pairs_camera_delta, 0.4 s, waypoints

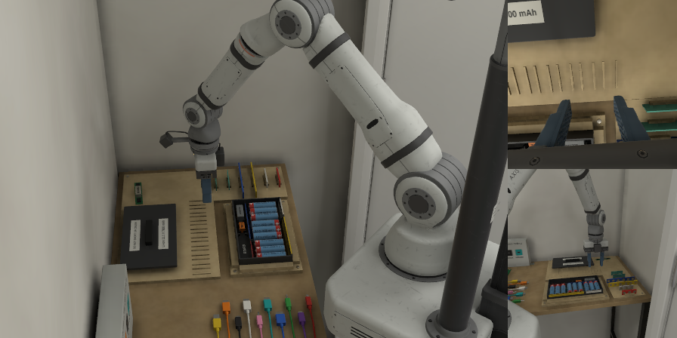R -114 52 1776, 0 83 56, -12 -56 82, 48. Base. Camera 1102, 0 -83 -56

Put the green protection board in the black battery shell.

position x=-151 y=-33 z=+54 rotation rx=+0.2 ry=-2.5 rz=-1.2 | base forward=+0 left=+0 turn_left=+0.0
